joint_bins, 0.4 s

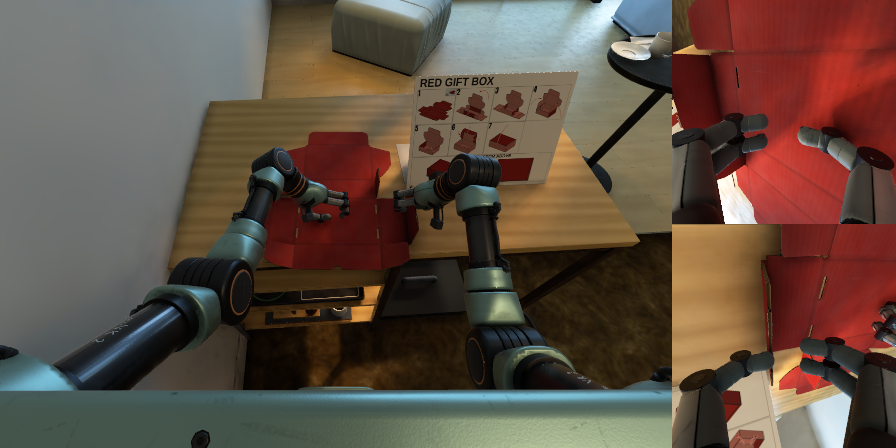R joints 18 3 89 19 -87 -90, 583 -191 893, 34 28 -90, -9 96 26, 24, tips 0 -18 126, 12 23 130, -12 24 131. L joints 37 -10 46 29 -80 -89, 587 -3 845, 0 -60 -80, 1 80 -60, 29, tips 0 22 128, 12 -23 131, -12 -24 131. Torso joints 784. Base. Head 0 57. Camera 117 -1 1533, 54 0 -84, 0 -100 0

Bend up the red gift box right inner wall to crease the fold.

127 142 129 134 128 129 62 128 123 130 128 128 128 128 128 128 128 128 129 128 128 128 81 128 128 128 128 128 128 128 128 128 128 128 128 128 128 128
